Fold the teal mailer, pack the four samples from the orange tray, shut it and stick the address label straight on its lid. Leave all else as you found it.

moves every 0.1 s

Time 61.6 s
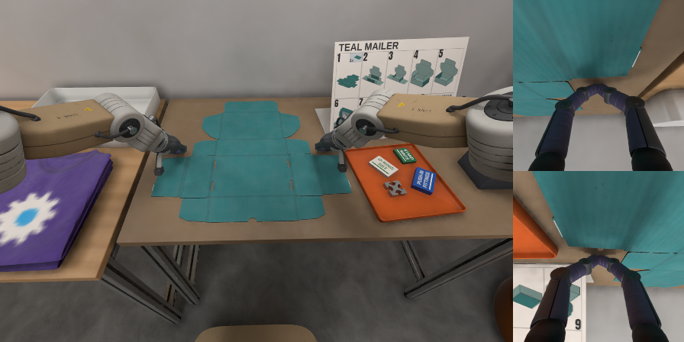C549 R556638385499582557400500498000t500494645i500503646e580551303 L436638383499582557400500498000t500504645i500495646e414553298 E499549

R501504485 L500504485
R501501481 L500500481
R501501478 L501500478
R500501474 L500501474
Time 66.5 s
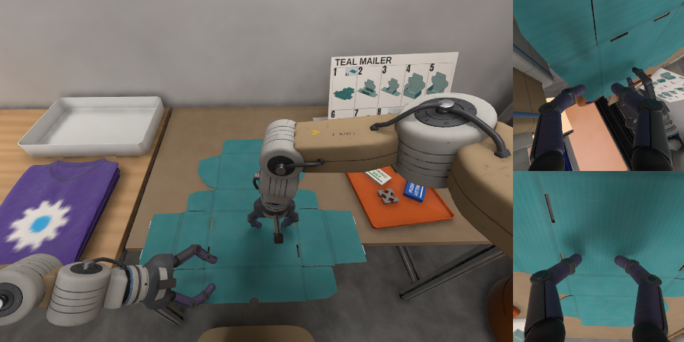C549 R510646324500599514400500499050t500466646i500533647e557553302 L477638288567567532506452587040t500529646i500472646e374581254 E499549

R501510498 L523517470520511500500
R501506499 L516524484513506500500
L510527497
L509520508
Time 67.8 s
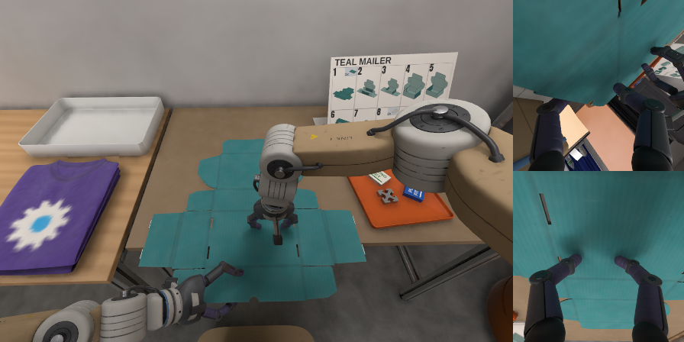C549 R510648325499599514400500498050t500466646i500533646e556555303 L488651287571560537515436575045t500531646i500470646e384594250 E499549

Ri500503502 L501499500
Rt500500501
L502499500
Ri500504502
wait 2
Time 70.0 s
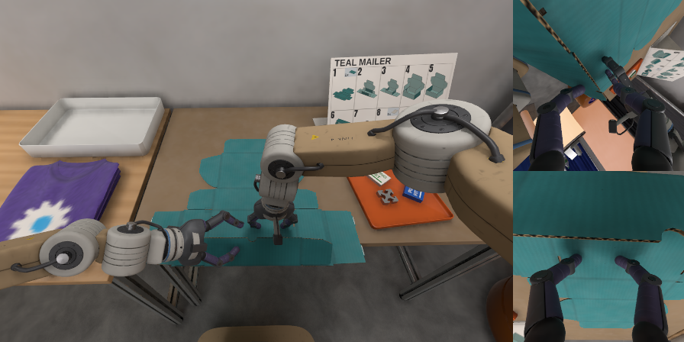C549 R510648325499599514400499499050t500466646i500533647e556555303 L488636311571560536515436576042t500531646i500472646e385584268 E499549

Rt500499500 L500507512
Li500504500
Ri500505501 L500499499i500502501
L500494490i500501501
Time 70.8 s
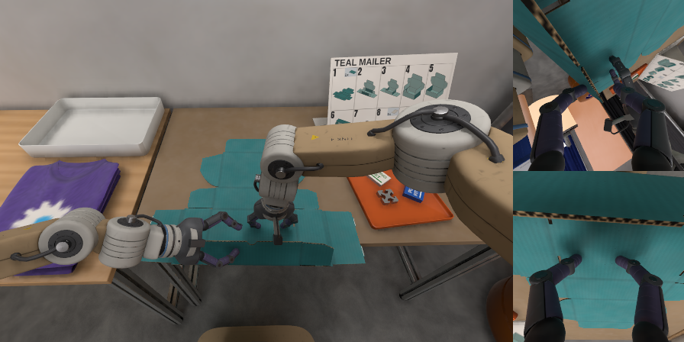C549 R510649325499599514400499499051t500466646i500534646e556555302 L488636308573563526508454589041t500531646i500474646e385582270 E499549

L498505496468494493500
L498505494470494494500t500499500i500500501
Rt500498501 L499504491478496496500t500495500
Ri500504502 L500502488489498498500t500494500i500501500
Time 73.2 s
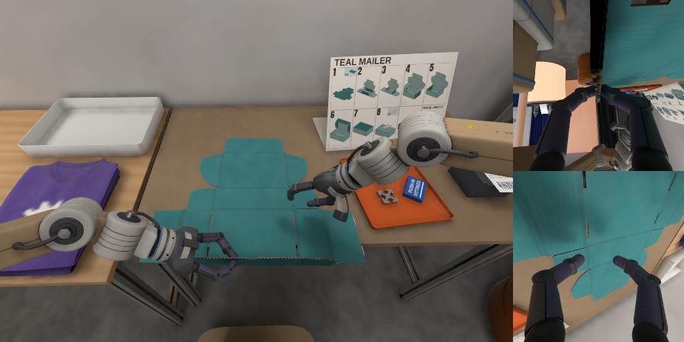C549 R532632336448583522416446502037t500473645i500527646e607554293 L486637297578563504498496600000t500508642i500495642e384581269 E499549

R549495526506503536500t500497501i500502501
R540501527507503536500t500492501i500508501
R529509529507504537500t500498501i500503501
R518514526507503534500t500495500i500505500 L500501497502500500500
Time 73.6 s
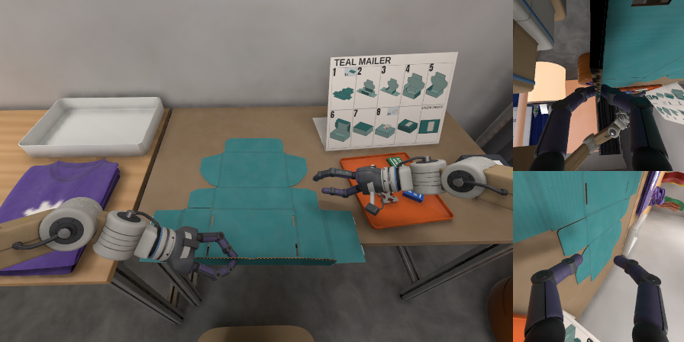C549 R546633348416545530452412499046t500468646i500531647e620566279 L486637298578563504498496600000t500508642i500495642e384581270 E499549

R510515521506503530500i500504500 L500505494506500500500
R505513513505503522500 L499509490508500500500
R501508504503502511500 L499511489509500500500
L499511490510500500500
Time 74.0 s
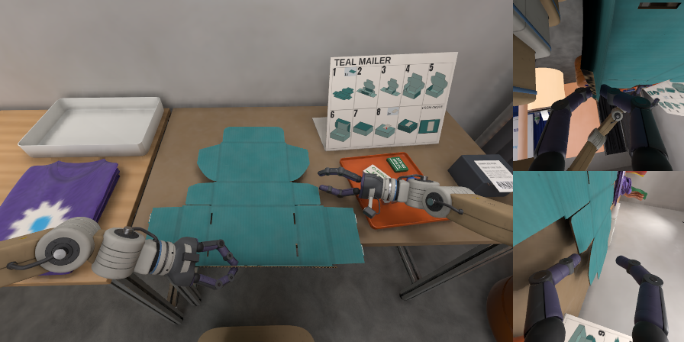C549 R548637353408521534476403495054t500464646i500535647e607582280 L487641294578562511498484599000t500508642i500494643e383584265 E499549

L499511491510500500500
R495499499 L500509493507499500500e498505491
R484499499 L500505496504499500500
R475498498 L499501499
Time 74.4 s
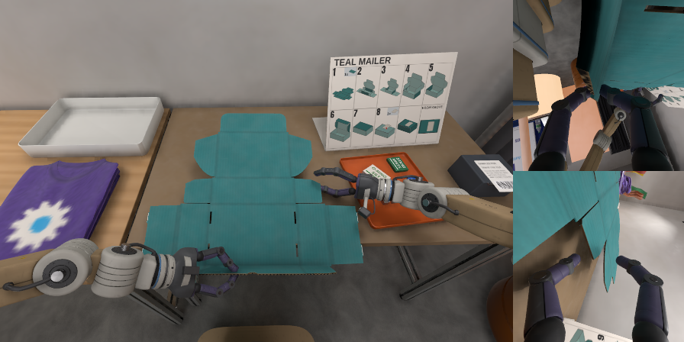C549 R544637353408521534476403495054t500464646i500535647e606583280 L487643293578560517498475597000t500508642i500494643e382586261 E499549

R469498498
R467499498
R468499498
R471498498 Lt500481490i500528481
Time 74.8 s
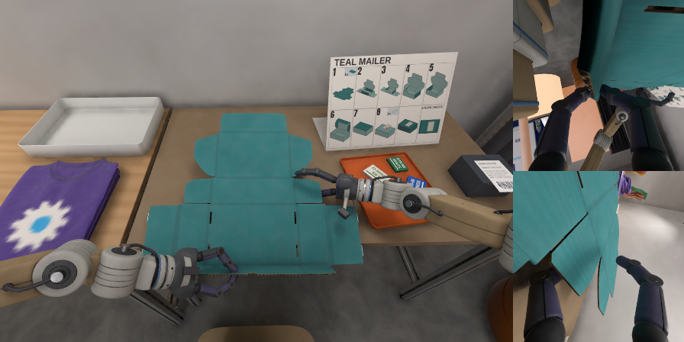C549 R531637353408520534476403495054t500464646i500535647e603584281 L487643292578560517498475597000t500508642i500494643e382586261 E499549

R474498498
R482498498
R491498498
hold
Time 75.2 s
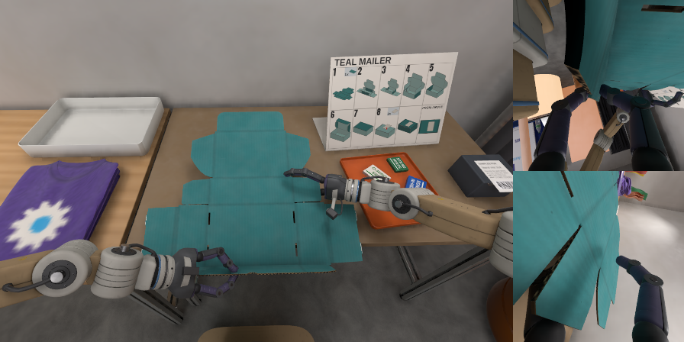C549 R525637353408521534476403495054t500464646i500535647e601585281 L487644292578560517498475597000t500508643i500494643e382586261 E499549

hold
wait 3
R499498500
hold
hold
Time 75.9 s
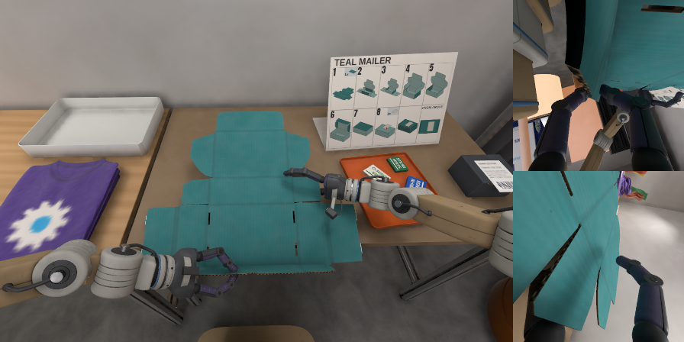C549 R525637353408521534476403495054t500464646i500535647e600585282 L487644293578560517498475597000t500507643i500494643e382586261 E499549

hold
L500492504494500500500
L500484509488500500500
L500479510487500500500t500482490i500529480
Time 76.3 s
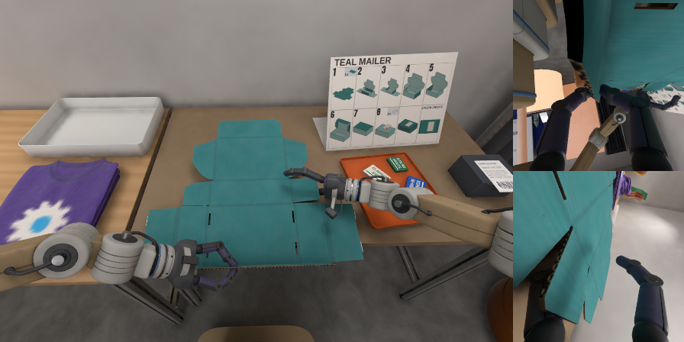C549 R525637353408521534476403495055t500464646i500535647e600585281 L486640295578562511497485599000t500507643i500494643e382584264 E499549

L500478508490501500500
L501479505492501500500
L501483503494500500500t500486493i500523486
Rt500501500 L501488502t500495498i500508496
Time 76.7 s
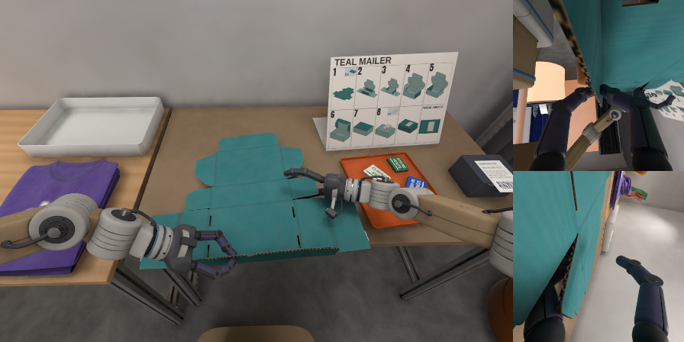C549 R525637353408521534476403495055t500463646i500535647e600585281 L486633297578563505497496600000t500508643i500494643e383579270 E499549

Lt500501500i500499500
Lt500503500i500497500
Lt500505500i500496500
Rt500502500
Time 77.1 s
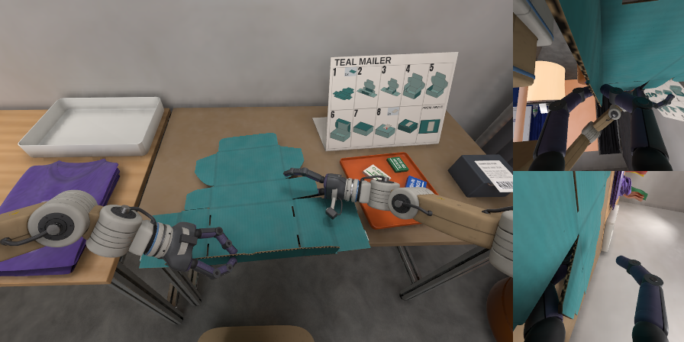C549 R525637353408521534476403495055t500463646i500535647e601585281 L487632297578563505497496600005t500512643i500490643e383579270 E499549

Lt500501500
Li500499500
Lt500506501i500492501
L500498499t500512502i500485502
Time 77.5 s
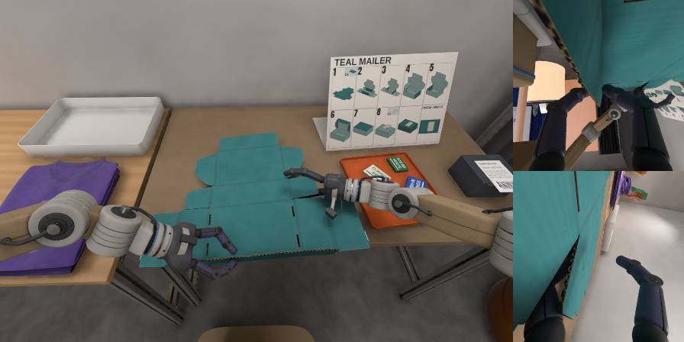C549 R525637353408521534476403495054t500464646i500535647e601585281 L487632297578563505497496600014t500515644i500485644e383579270 E499549

L500495499t500513502i500484502
L500487499i500491502
L500478499t500505501
Rt500501499 L501471500
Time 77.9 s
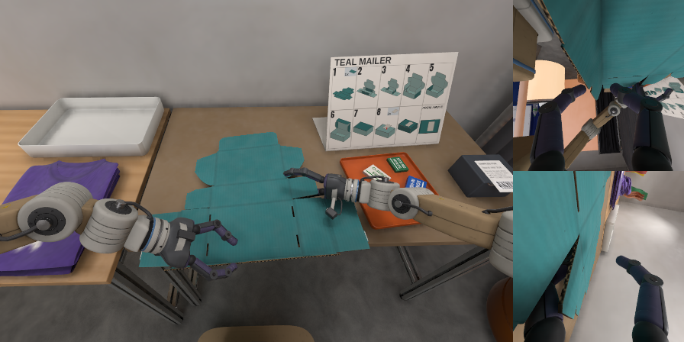C549 R525637353408521535476403495054t500464646i500535647e601585281 L487627297578563505497496600036t500526645i500473646e382577271 E499549

L503470504500498502500t500497500i500504500
L509485518500492507500t500494499i500509498
L516500534501487512500t500496500i500504500
R501499499 L520510544502483515500t500496501i500504501
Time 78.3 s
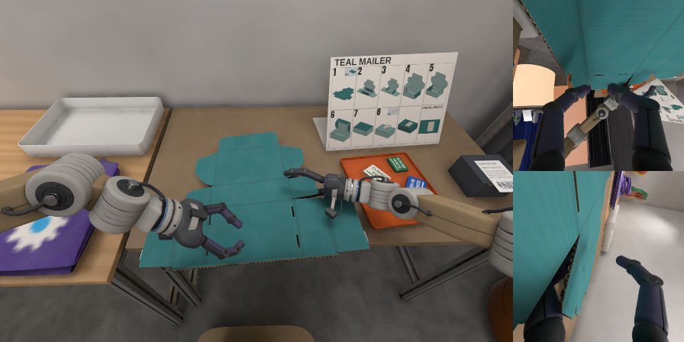C549 R525637353408521535476403495054t500464645i500535647e601585281 L491622308569571515485494599027t500522645i500479646e388573280 E499549

L519514545502482516500t500491501i500508501
L516519538502484514500t500496499i500507498
Rt500500501 L513524529502488512500t500488495i500519493
L506528515501493507500t500495500i500504500
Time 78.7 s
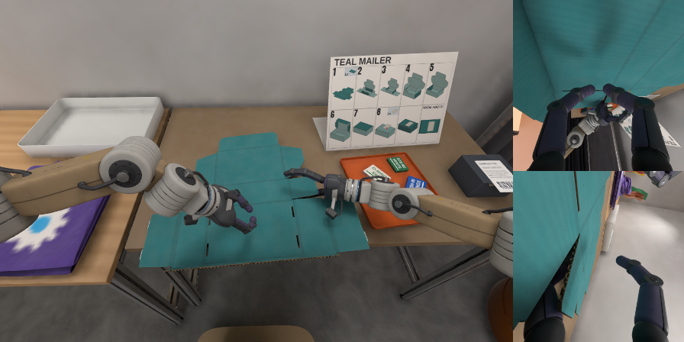C549 R525637353408521535476403495054t500464646i500535647e600585281 L497631323551582528467488594005t500512643i500491643e407572291 E499549

L501530505t500499501
L498528500t500501503i500498504
L498525499t500497501i500502502e501510494
L499521499i500504500
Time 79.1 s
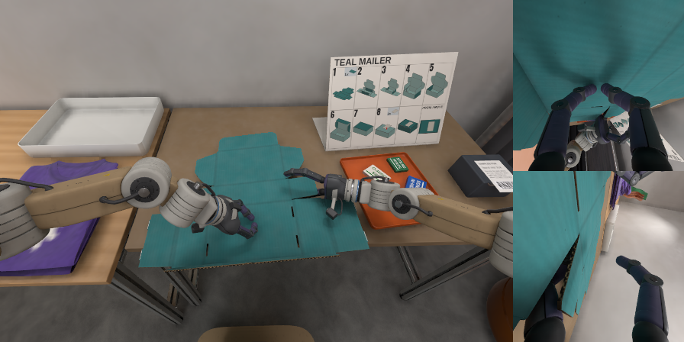C549 R525637353408521534476403495055t500464646i500535647e600585281 L497643324549582529466488593004t500511646i500490647e409578289 E499549

L499519498t500495500i500506500
L499517498t500495500i500505500
L499516498t500491496i500514494
Rt500505499 L498513498t500480489i500527483
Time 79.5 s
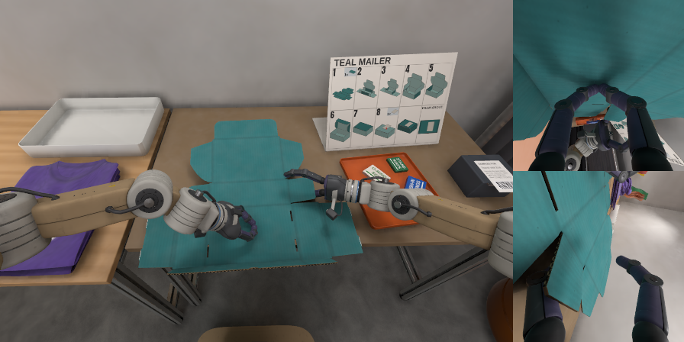C549 R525638353409521535476403495061t500457647i500535647e600585281 L497648324550581530466487593000t500508646i500494646e410581287 E499549

Rt500509499 L498510498t500472483i500537473
Rt500511498
Rt500513498 Lt500474484i500535475
Rt500515498
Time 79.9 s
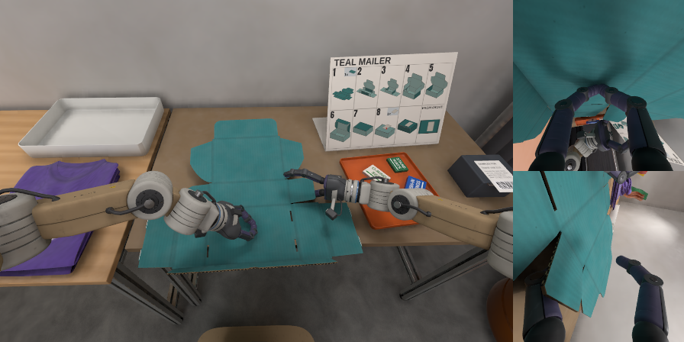C549 R525638353408521534476403495061t500457646i500535647e600585281 L497648325550581530466486593000t500506645i500496645e409581287 E499549

Rt500515498
Rt500516498 Lt500475485
Rt500516498
Rt500516498
